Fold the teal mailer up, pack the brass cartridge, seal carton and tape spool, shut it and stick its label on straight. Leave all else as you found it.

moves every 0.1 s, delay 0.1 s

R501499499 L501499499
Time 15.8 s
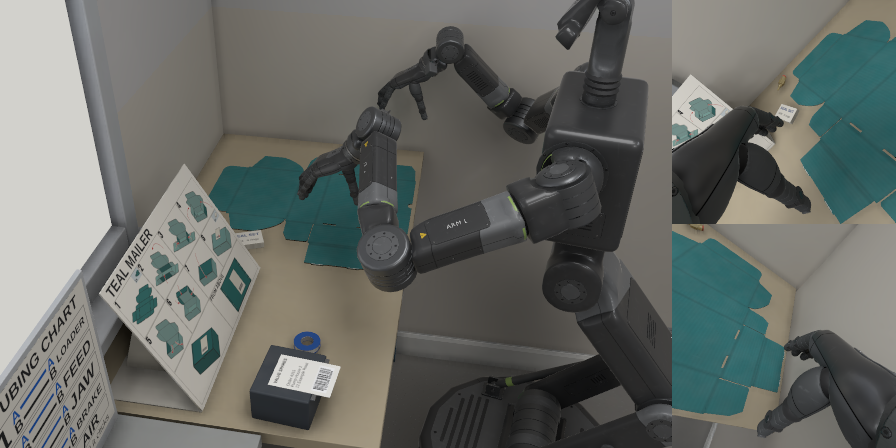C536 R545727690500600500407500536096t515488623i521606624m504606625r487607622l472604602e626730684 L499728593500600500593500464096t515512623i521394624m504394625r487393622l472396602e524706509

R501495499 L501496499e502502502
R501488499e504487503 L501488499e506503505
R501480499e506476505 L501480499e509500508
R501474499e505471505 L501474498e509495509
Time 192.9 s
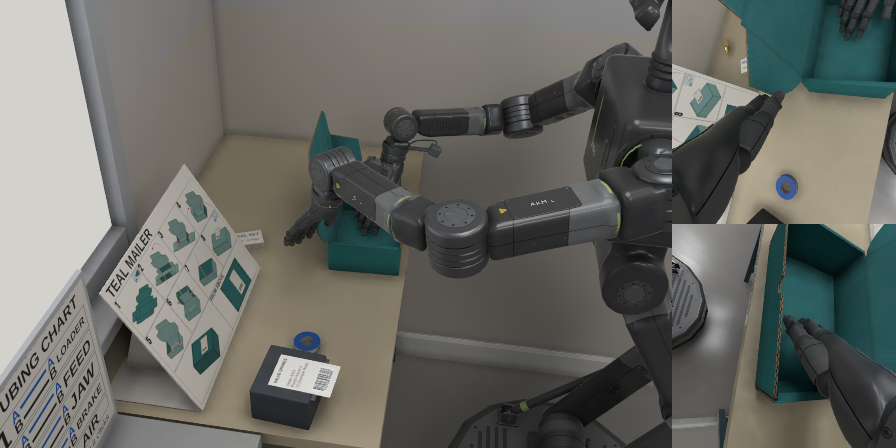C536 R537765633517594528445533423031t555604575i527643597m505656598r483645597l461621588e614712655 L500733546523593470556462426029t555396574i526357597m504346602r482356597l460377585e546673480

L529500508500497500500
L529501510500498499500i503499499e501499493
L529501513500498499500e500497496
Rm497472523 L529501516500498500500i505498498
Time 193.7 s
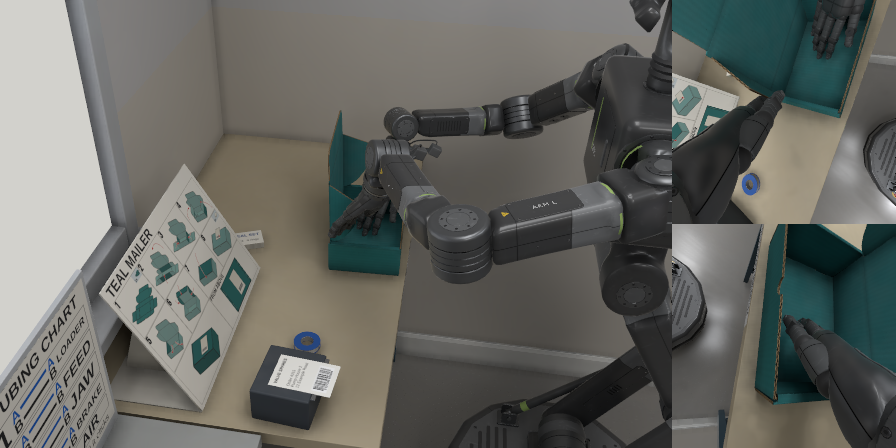C536 R536765633517594528445533423030t555604575i527643597m504655600r483645597l461621588e614712655 L523733557526593473565463434029t555396574i526356596m504346602r482356597l460377585e547673477

Rm497470524 L510501533500489499500
L505500533500488500500i504500500
L501500531500487500500i503500501
L497500527500488500500
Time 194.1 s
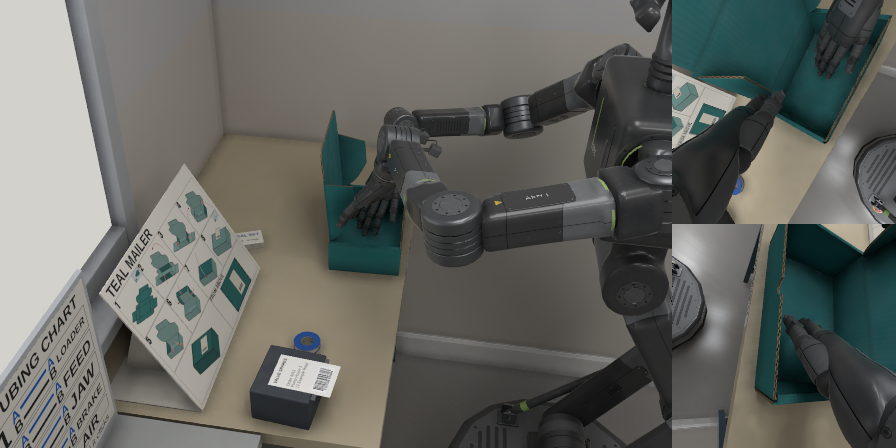C536 R536765633517594528445533423030t555604575i527643597m504655600r483645597l461621588e614712655 L528733570530593478576463447029t555396574i528357597m504346602r482356597l460377585e546674488

L495501524500488500500i502499499
L493500521500489500500e501497523
L491500518500492500500i501498497m501501500
L489500514500494500500i500498498m502501500
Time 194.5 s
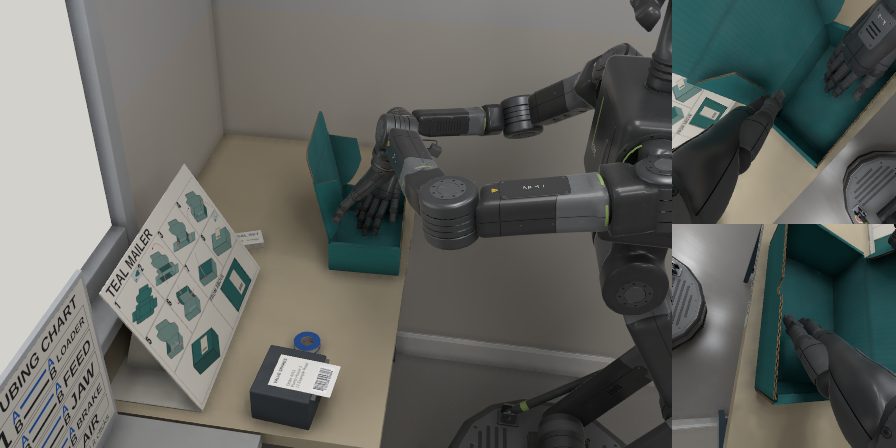C536 R536765633517594528445533423030t555604575i527643597m504655600r483645597l461621588e613712655 L526733579534593484584462461028t555396574i529357598m503348604r482356597l460377585e546674499

L488501510500496500500i499498497m503499498
L486500507501497500500
L486500506501497500500i498501500
L489500504i498501502
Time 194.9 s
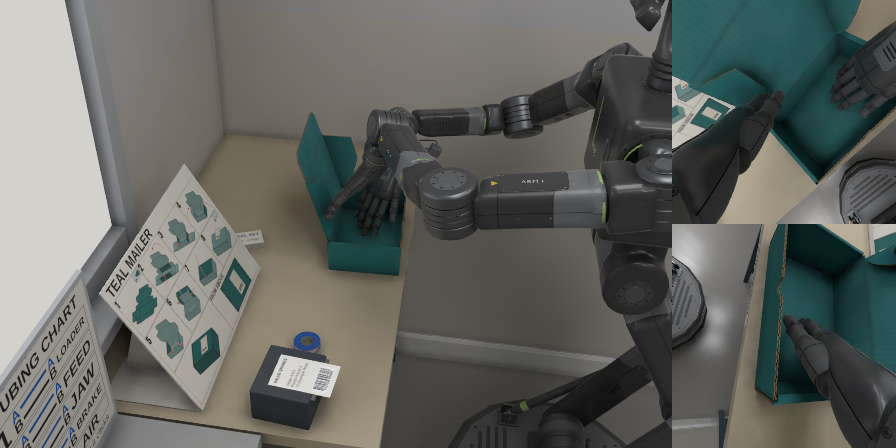C536 R536765633517594528445533423030t555604575i527643597m504655600r483645597l461621588e613712655 L521733583535593486586462466027t555396574i529355595m505351606r482356597l460377585e547674505

Lm501495495
L497500501
Lm500494494
Lm500493493
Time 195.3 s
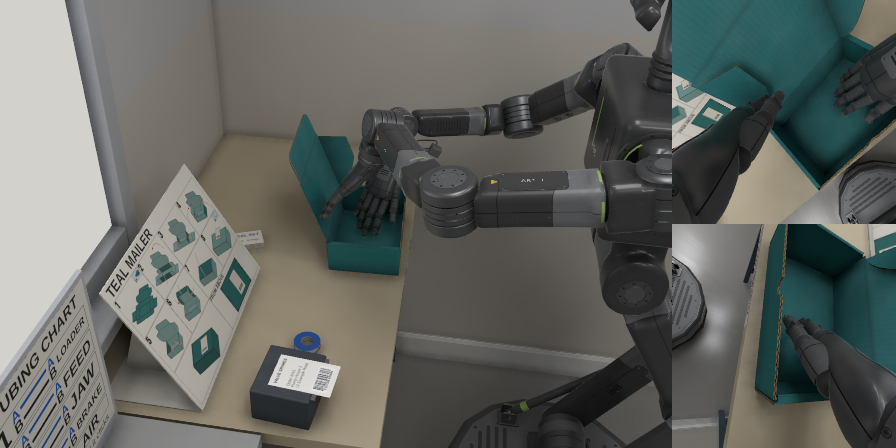C536 R536765633517594528445533423030t555604575i527643597m504655600r483645597l461621588e613712655 L520733584536593487587462467027t555396574i527356597m505351606r482356597l460377585e547674506

L499500500m500493491
L507500496500501501500m500493492
L515501491500502502500m499494492
L520501488501503502500m499494492
